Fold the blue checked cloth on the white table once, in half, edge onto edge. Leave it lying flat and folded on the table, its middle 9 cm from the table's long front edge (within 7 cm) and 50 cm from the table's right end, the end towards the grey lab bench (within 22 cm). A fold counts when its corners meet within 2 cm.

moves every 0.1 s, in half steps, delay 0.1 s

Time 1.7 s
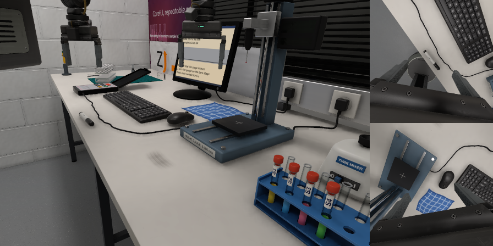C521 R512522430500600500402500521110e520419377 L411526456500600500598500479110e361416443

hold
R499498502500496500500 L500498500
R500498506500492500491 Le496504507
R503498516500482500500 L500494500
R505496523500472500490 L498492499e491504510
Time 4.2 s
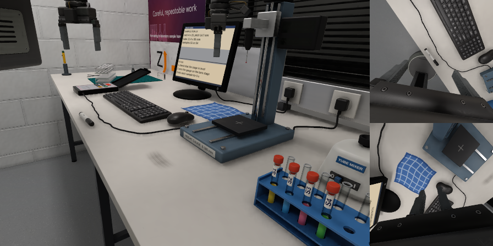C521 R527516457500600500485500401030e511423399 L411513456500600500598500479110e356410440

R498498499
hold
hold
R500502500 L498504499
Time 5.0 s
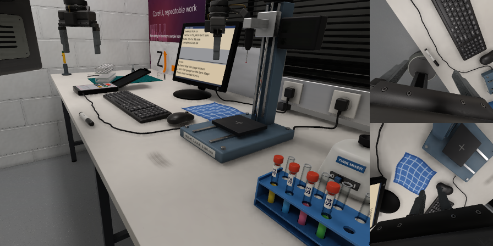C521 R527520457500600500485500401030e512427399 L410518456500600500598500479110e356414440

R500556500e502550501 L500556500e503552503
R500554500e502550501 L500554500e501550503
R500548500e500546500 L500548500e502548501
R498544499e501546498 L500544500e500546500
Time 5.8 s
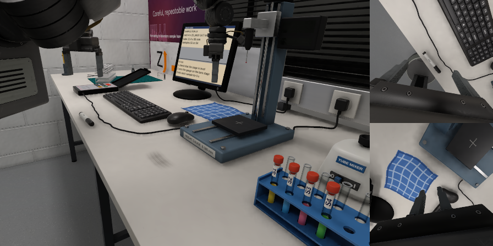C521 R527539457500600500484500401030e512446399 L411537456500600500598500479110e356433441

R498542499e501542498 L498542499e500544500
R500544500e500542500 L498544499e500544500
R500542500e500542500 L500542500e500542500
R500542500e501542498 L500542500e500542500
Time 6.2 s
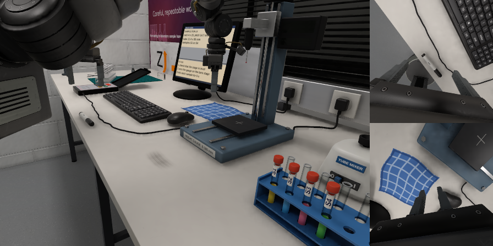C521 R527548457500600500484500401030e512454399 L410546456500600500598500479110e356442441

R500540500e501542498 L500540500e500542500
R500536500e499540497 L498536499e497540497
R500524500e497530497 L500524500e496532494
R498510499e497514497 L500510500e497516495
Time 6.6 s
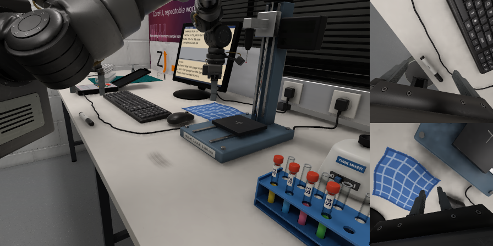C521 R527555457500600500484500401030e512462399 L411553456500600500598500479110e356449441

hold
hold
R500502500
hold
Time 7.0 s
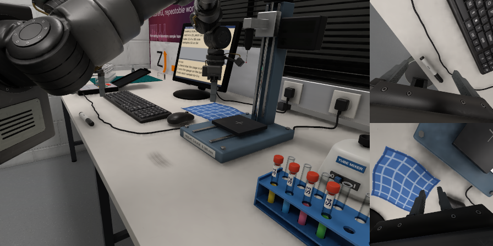C521 R527555457500600500484500401030e511462398 L411553456500600500598500479110e356449440

hold
R498506499
R499514497
R497530495
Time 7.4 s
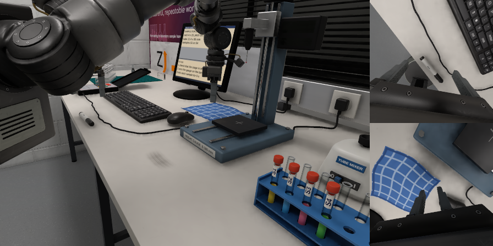C521 R527556457500600500484500401030e512463399 L410553456500600500598500479110e356449440

R497546495502502501500 L500502500
R496558494
R496562492
R496554494
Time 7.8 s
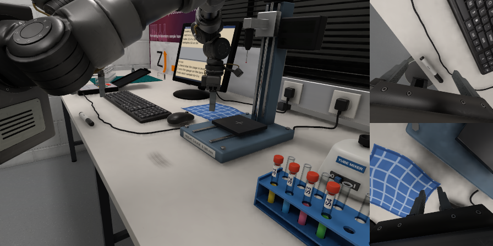C521 R526567456500600500484500401030e515468399 L411553456500600500598500479110e356450440

R497542497
R498528499
R500518500
R500510500
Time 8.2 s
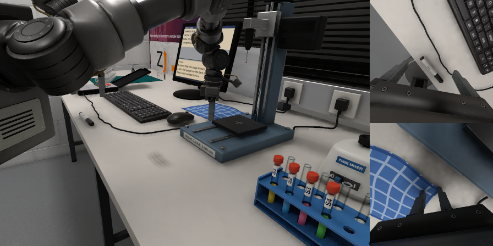C521 R526573455500600500484500401030e516472400 L411553456500600500598500479110e356450440

hold
hold
hold
hold
R500504500
R500506500
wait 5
R500504500
R500504500499500502490
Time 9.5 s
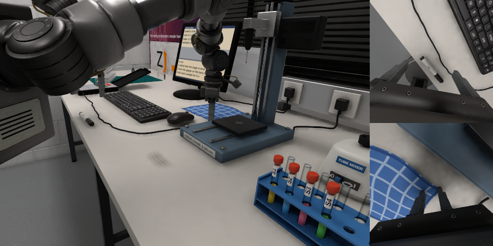C521 R526573455500600500484500401030e516472400 L410553456500600500598500479110e356450440

R501506498
R499506497500500500490
R501506498500500500490
R500504500500500500490
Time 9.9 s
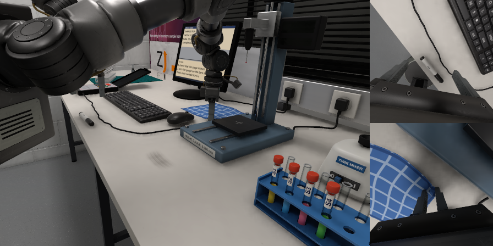C521 R526573455500600500484500401017e516472400 L410553456500600500598500479110e356450440

R502506501500500500491
R500506500500500500495
hold
hold
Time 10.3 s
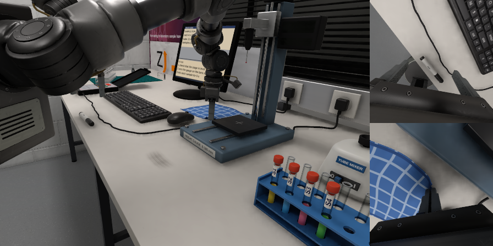C521 R526573455500600500484500401003e516472400 L410553456500600500598500479110e356450440

hold
R501498503
R503490509500498500500
R505474523501494498500
R506460532503488497500
R505456542506480494500
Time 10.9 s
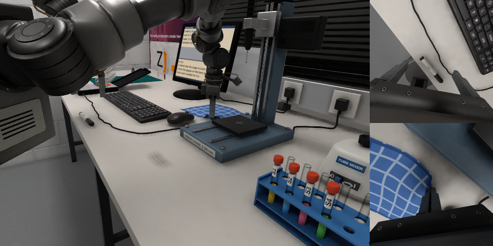C521 R527569459501600501487501401003e514470402 L411553456500600500598500479110e356450440

R506458551509472490500
R504464558513466487500
R501470561516462484500e489494509
R496478562516458482500e493500508
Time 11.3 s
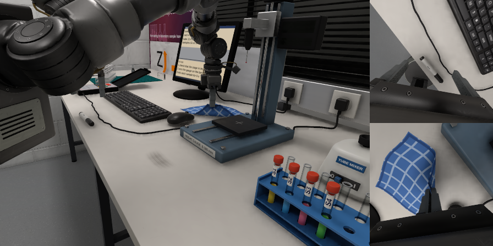C521 R528562470508599510510509401003e509467405 L411553456500600500598500479110e356450440

R494486563517454480500e494506511
R487492565515450482500e491508516
R477498562512450483500e489510520
R464500551505450485500e491514520
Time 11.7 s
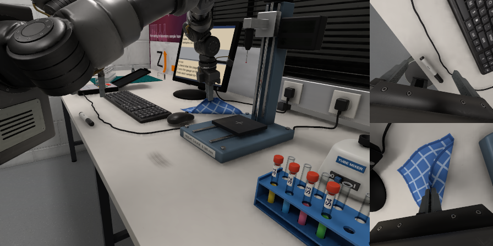C521 R525560482514596523542515411003e508468408 L411553456500600500598500479110e356450440

R454502537500450487500e494516517
R447504520497448489500e498514512
R445508507495448490500e498506506
R451508496495450490500
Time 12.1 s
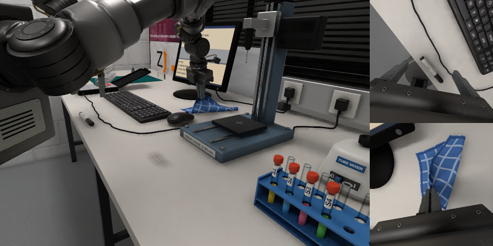C521 R516561487514596526572509431003e507471411 L411553456500600500598500479110e356450440

R459510491495454490500e501496498
R470508488497464491500e504498495
R482506492497476495500
R491502495497488497500
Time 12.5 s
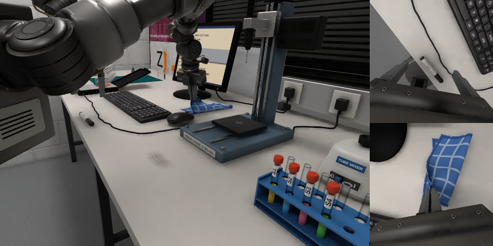C521 R509563486513595527587502451003e507470410 L411553456500600500598500479110e356450440

hold
R498500499500498500500
hold
hold
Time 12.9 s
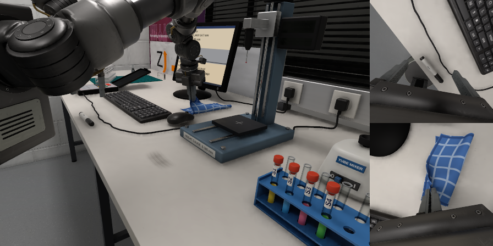C521 R509563485512596527588502453003e507470410 L410553456500600500598500479110e356450440

hold
hold
hold
R496500499499494497500
R494502498497484497500
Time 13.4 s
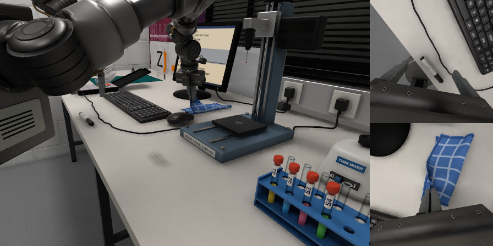C521 R509563485512596527589501454003e507470410 L411553456500600500598500479110e356450440

R491512497494472498500
R490524492494466500500
R493534489493466502500
R496534488492470504507
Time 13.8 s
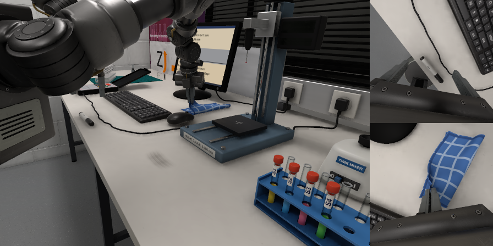C521 R507567484508597525596499473003e507471411 L410553456500600500598500479110e356450440

R499524491493478502500
R499512496496488501512
R501496498499496502500e508506496
R505486497501498504500
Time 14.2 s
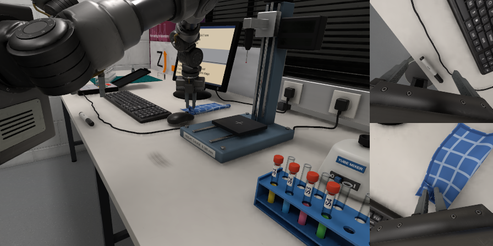C521 R507570483504597522599500483016e507473411 L410553456500600500598500479110e356450440

R517476499500500506500
R527474501500500506500
R537484502
R539502502501498503497
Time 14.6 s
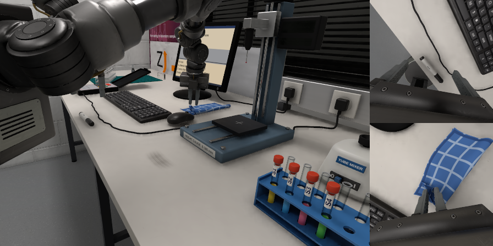C521 R512566483500597523599504484016e509472409 L410553456500600500598500479110e356450440

R530522504
R516534501500500500500
R504530501
R500522500
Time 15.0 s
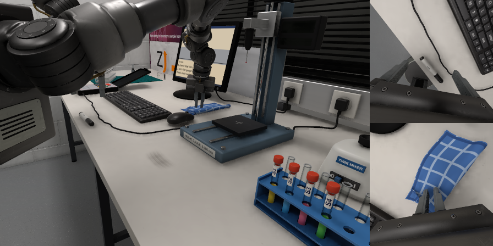C521 R516571483499597522599504484013e511476410 L411553456500600500598500479110e356450440

hold
R500504500
hold
hold
hold
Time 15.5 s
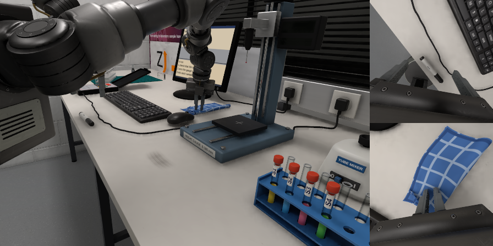C521 R516572483500597523599504484013e511477410 L411553456500600500598500479110e356450440

hold
R500502500
hold
R498504499
R496504501500500500515
R489504501
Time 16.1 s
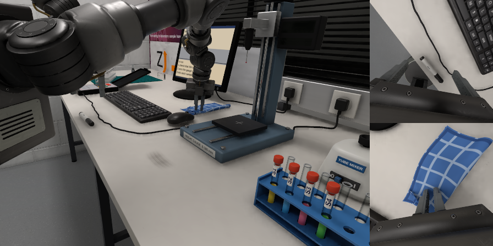C521 R516573484500597523599504484013e511477410 L410553456500600500598500479110e356450440

R484504503500500500529
R480504502
R482504503500500500527
R483504501
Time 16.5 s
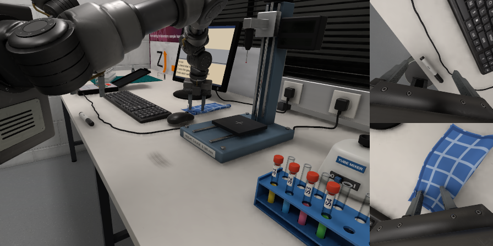C521 R512572484500597523599504484055e510476411 L410553456500600500598500479110e356450440

R482504503500500500515
R480504502
R485504501
hold
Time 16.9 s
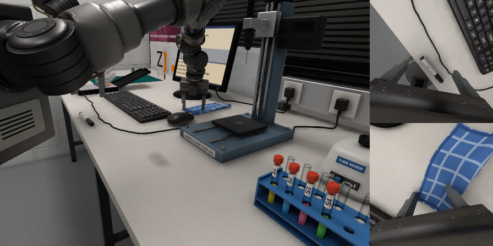C521 R509572485501597523599503484070e509476412 L410553456500600500598500479110e356450440

R496504501
R497504501499500502500
hold
hold
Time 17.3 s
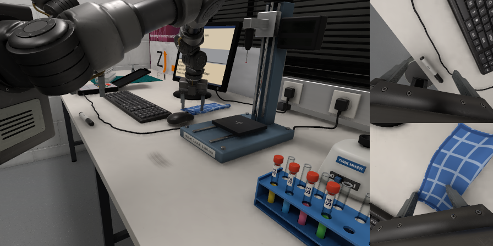C521 R509572485501597523599503484070e508476412 L410553456500600500598500479110e356450440

hold
R498498499
R498490499499500502497
R500478500499506502496
R501466498501516503500
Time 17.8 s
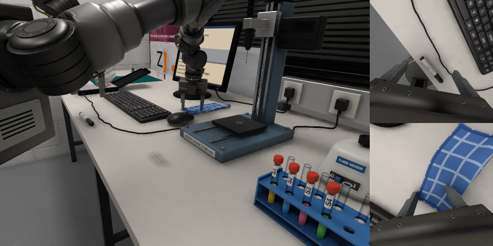C521 R509571485500597523598504483066e508475412 L411553456500600500598500479110e356450440

R501464498501536503500
R499470496501554503496
R499478497503570505500
R499482496502580507495
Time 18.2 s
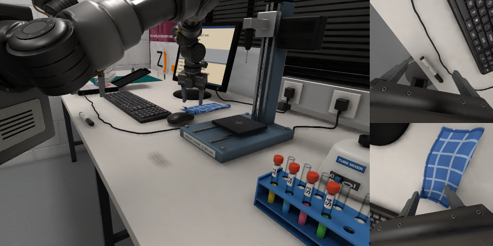C521 R509565484505597523588506452062e508472410 L411553456500600500598500479110e356450440

R500484494503584511500
R500486494504586514496
R500488494507586517500e512512496
R499488496507586517496e515516492
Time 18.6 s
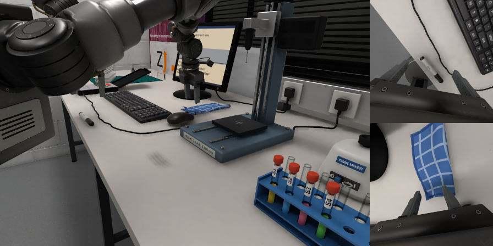C521 R509562483510597521546515413053e508472410 L410553456500600500598500479110e356450440

R499486496508586520500e513512494
R499488496508584520496e510508495
R499488496506586521500e508508496
R500492494501586522495e506514500
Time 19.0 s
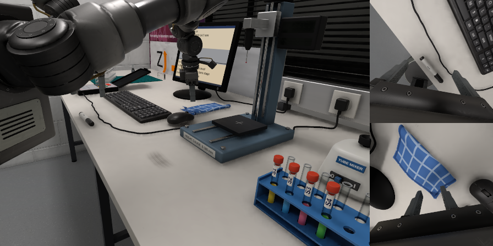C521 R509559482509597521488522403045e511475409 L411553456500600500598500479110e356450440

R500494494498582527500
R500494494493580534497
R499494496492574537500e501508503
R499494497494564536500
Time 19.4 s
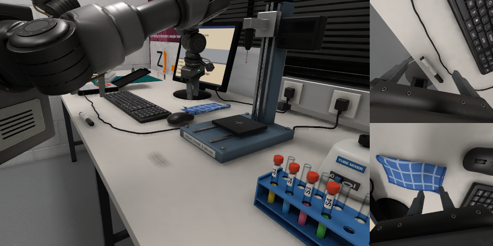C521 R509558481498599515436510424037e512477410 L411553456500600500598500479110e356450440

R498496499498546527500
R501498498500532519500
hold
hold
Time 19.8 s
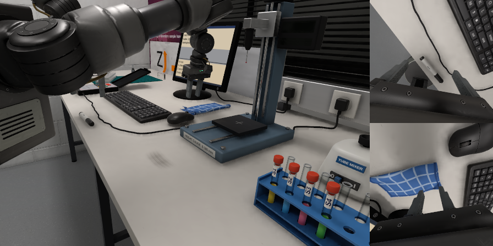C521 R509558481488598516419499442037e514479408 L411553456500600500598500479110e356450440

R497498501500500500500
hold
hold
R500510500
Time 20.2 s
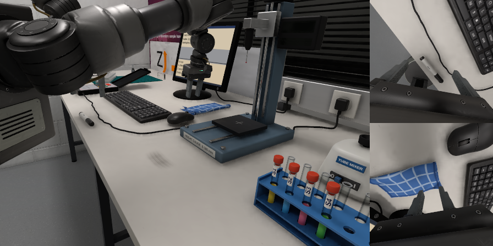C521 R509558481488598516419499442037e514479408 L410553456500600500598500479110e356450440

R499524504
R499542508
R499554510e495520515
R499556508e494512513
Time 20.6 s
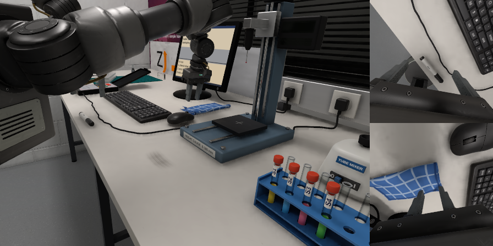C521 R508565482488598516419499442037e513483410 L411553456500600500598500479110e356450440

R498548506501500498500e492504510
R497532503e496504507
R498518499e497500503
R500508500
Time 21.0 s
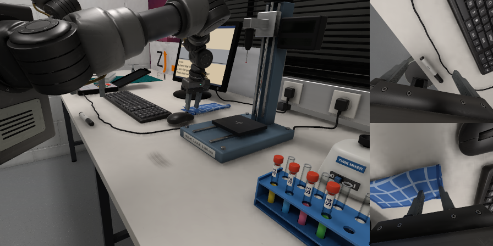C521 R508572483489598516419500442037e512484412 L410553456500600500598500479110e356450440

hold
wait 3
R501504498
R501506498
R500508500
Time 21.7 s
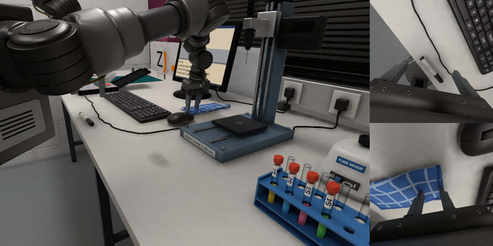C521 R508573483488598516419500442037e512484412 L411553456500600500598500479110e356450440

R500508500500500500497
hold
R500508500500500500490
R500506500
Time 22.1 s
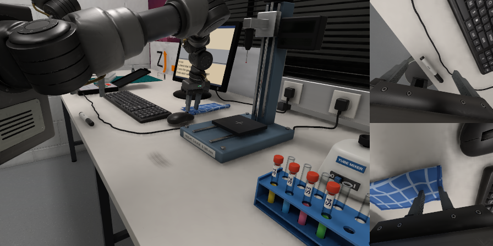C521 R508573483488598516419500442028e512484412 L410553456500600500598500479110e356450440

R501506498500500500490
R502506501500500500490
R502508501500500500492
R502506501500500500492
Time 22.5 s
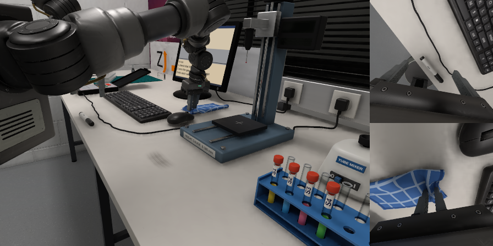C521 R508573483488598516419500442010e512484412 L410553456500600500598500479110e356450440

R501506498
hold
hold
hold
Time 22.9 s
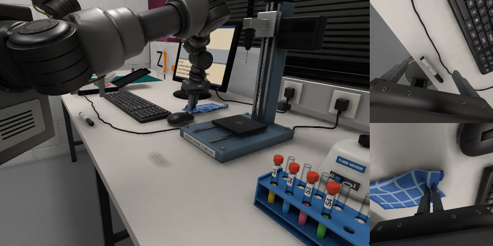C521 R508573483488598517419500442007e513484411 L410553456500600500598500479110e356450440

L500498500
R500498500e497488503 L500492500e500490500
R500488500e497478503 L500482500e500480500
R500474500e497468503 L500470500e502468501
R499462497e499462502 L500460500e500460500
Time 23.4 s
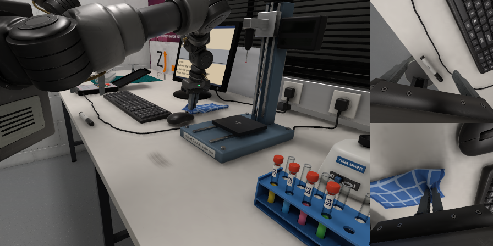C521 R508571483488598516419500442007e512480412 L411550456500600500598500479110e356446440

R498450499e500454500 L500452500e500454500
R500442500e498448499 L500444500e497448497
R500444500e498448499 L500444500e497448497
R500448500e498452499 L500448500e499452497
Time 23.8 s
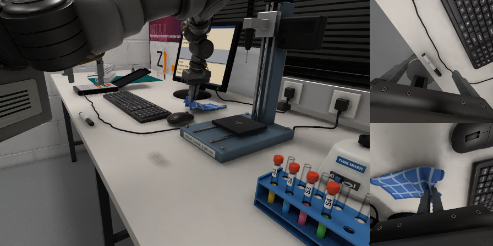C521 R508560483488598516419500442007e512470411 L411539456500600500598500479110e355437440

R500454500e499456502 L500456500e500456500
R500456500e499456502 L500456500e500456500
R500456500e500456500 L498456499e500456500
R500456500e500456500 L498456499e500456500
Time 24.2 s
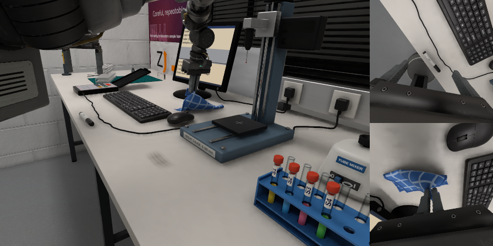C521 R508551483488598516419500442007e512461411 L411530456500600500598500479110e355428440

R500456500e499458502 L498458499e499458502
R498456499e499456502 L500456500e500456500
R498456499e499456502 L500456500e500456500
R500456500e500456500 L500456500e502456501
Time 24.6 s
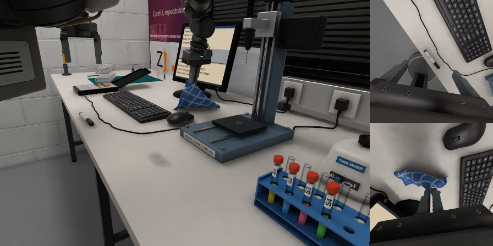C521 R508543483488598516419500442007e512453411 L410522456500600500598500479110e355419440

R500454500e500456500 L500454500e500454500
R500456500e500456500 L500456500e502456501
R500454500e500456500 L500456500e500454500
R500454500e500454500 L500456500e500454500
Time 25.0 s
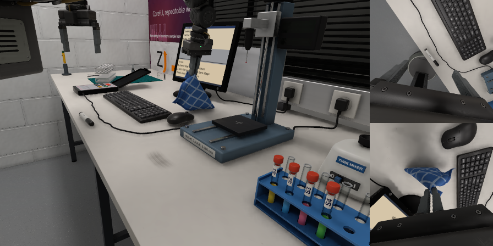C521 R508534483488598516419500442007e512444411 L411513456500600500598500479110e355410440

R500454500e500454500 L500454500e500454500
R498456499e499454502 L500454500e499454502
R499452497e500452500 L498450499e500452500
R499452497e500452500 L498452499e500452500
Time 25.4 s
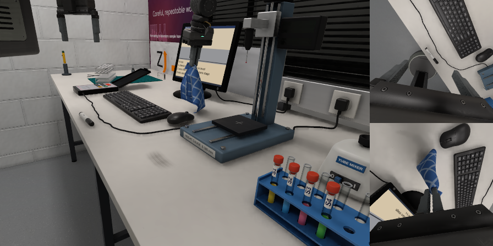C521 R508525483488598516419500442007e512435411 L411504456500600500598500479110e355401440

R500450500e500454500 L498452499e500452500
R500452500e499454502 L500454500e500454500
R500456500e499456502 L500456500e500456500
R500462500e499460502 L500462500e501460503
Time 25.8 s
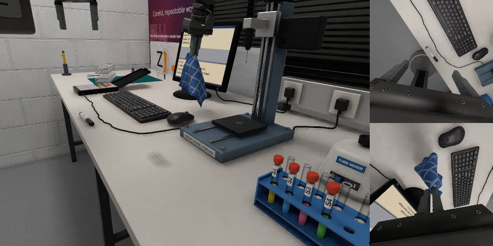C521 R508515483488598516419500442007e512426411 L410495456500600500598500479110e355392440

R500470500e501466503 L500470500e504464506
R500480500e501476503 L500480500e503476505
hold
hold
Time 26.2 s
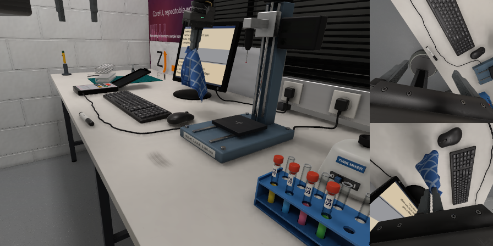C521 R508511483488598516419500442007e512421412 L411490456500600500598500479110e356387441

hold
hold
hold
hold
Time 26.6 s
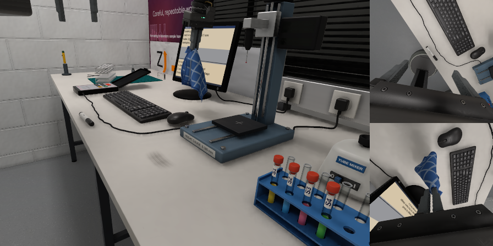C521 R508511483488598516419500442007e512421412 L411490456500600500598500479110e356387441

hold
hold
hold
hold
